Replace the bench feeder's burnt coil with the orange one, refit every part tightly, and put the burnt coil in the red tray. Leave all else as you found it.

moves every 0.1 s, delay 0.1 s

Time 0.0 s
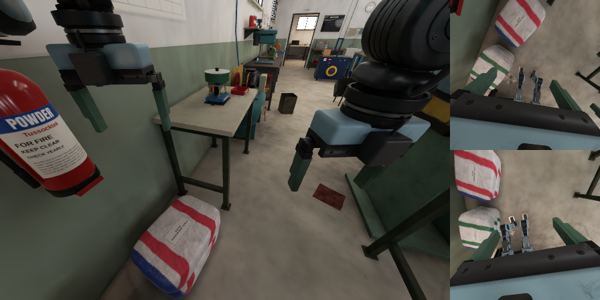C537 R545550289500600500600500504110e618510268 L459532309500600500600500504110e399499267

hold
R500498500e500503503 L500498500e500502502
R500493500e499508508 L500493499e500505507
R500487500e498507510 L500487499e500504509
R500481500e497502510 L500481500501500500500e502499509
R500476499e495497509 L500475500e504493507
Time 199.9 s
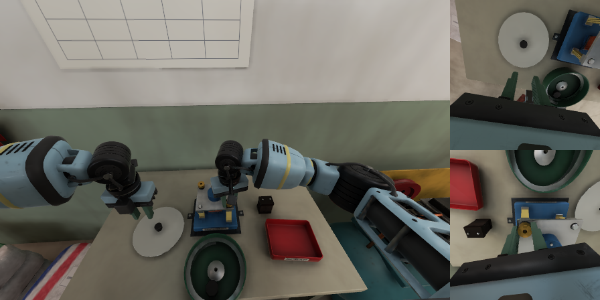C537 R504617325499600499402499482025e579568303 L440605308500600500600500505030e373541271

R500501498501552499500
R500501498500552500500
R500501498500549500500
R500501498500532500500
hold
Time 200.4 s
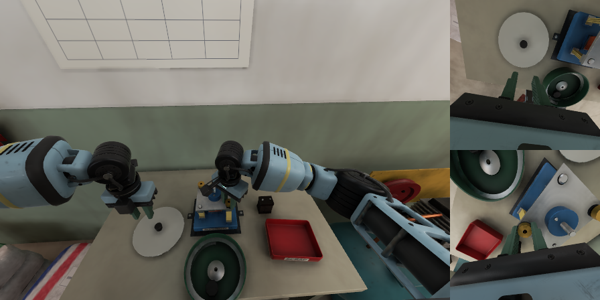C537 R504617325500600500427500568025e578572302 L440605308500600500600500505030e373541271

hold
hold
R500501499500519500500
R500501499500534500500
R501501499500527500500
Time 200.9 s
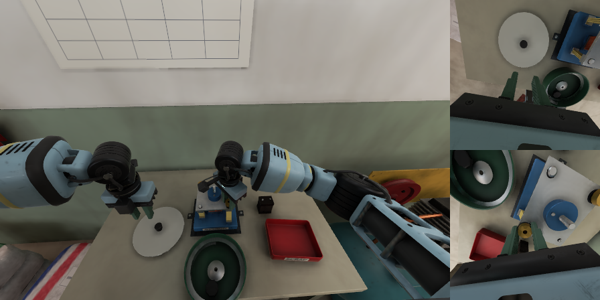C537 R504617325499600500441499581026e578573302 L440605308500600500600500505030e373541271

hold
hold
hold
R501500499500501499512
hold
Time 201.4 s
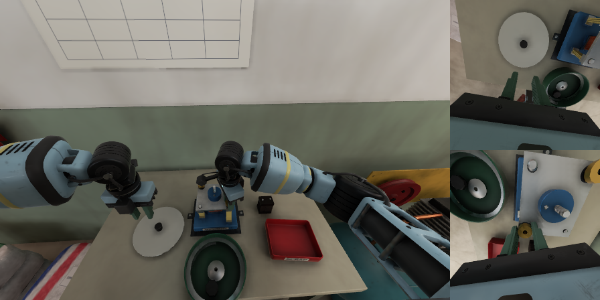C537 R504617325499600500462499592027e577575302 L441605308500600500600500505030e373541271

hold
hold
R500493500
R500480499500499500500e502482506
R501476495499486500491e505474507
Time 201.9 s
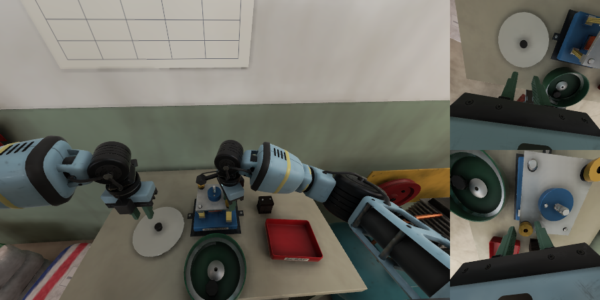C537 R504615324500600500462500593039e577574302 L440605308500600500600500505030e373541271

R504482488499465500500e510474505
R506491481499451500500e514477503
R507497479500446500500e514485501
R507500479499444500500
R506501480499444500500
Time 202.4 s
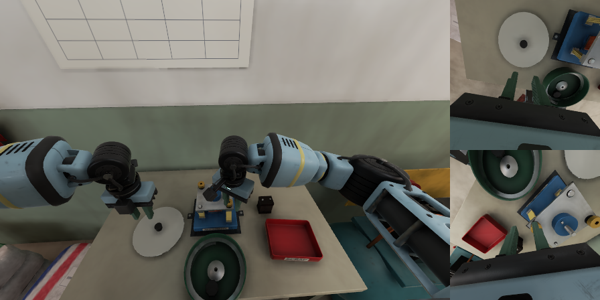C537 R507608316500600500409500542030e582562304 L440605308500600500600500505030e373541271

R506503481499445500500
R506506481500444500500
R506510482500444500500
R505514485499444499500
R505516486499444499500 L504504497
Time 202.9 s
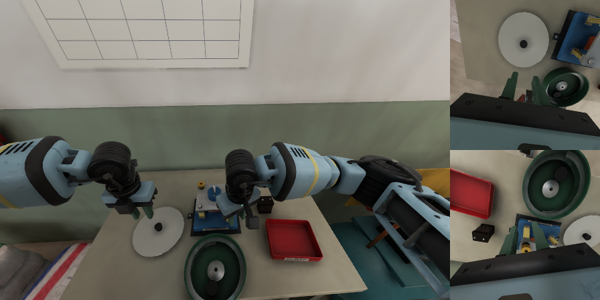C537 R510612306500600500417500444030e587562303 L440605308500600500600500505030e373541271

R505516486499443500500 L512511491
R505516485499443500500 L521519484
R505516486500444500500e504499499 L529526478
R504516486500444500500e503498499 L534530474
R504516486499444500500e503505498 L535531473500499500500
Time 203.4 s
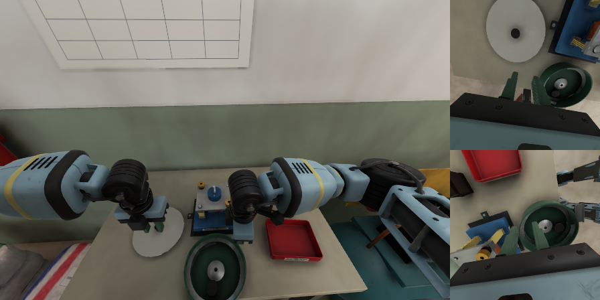C537 R513620298500600500506500400030e590563302 L450614300500600500600500505030e377544276

R505516486499443499500e503507497 L535531473
R505517485499444499500e503504498 L534532473
R505515486500444500500e502499499 L532527476500500499500
R505516486499444500500e501498500 L525523480
R504515488499449500500 L516514487
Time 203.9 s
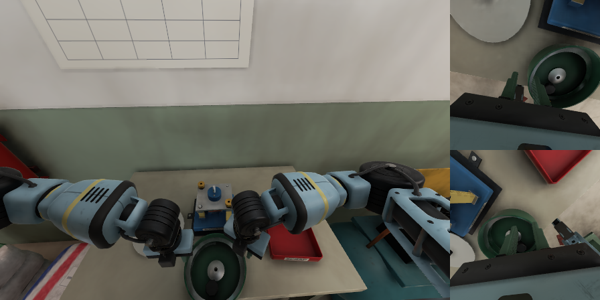C537 R515629291500600500589500454030e591564301 L468630287500600500600500506030e392555288

R503512490500458500500 L507506495
R502508493500472500500
R501503496500487500500
hold
hold
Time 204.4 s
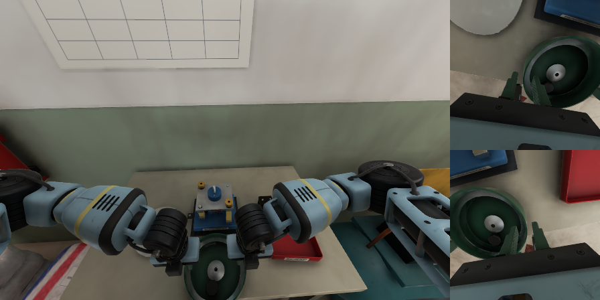C537 R517633287500600500600500507030e591564301 L471633285500600500600500506030e396559290

hold
hold
hold
R500499501
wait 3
R500509499 L500509499
R500518499 L500518499500499500500
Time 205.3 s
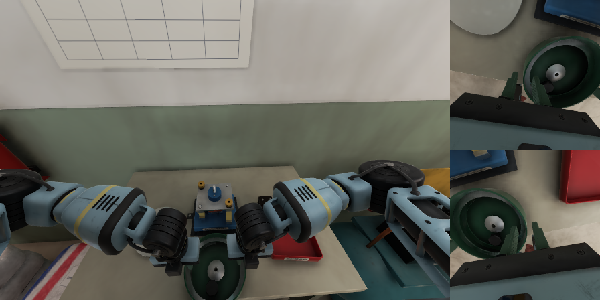C537 R517633287500600500600500506030e591563301 L471633285500600500600500506030e396559290

R500522498500500499500 L499522500
R500519499 L499519500
R500512499 L500512500
R500504500 L501504500
hold
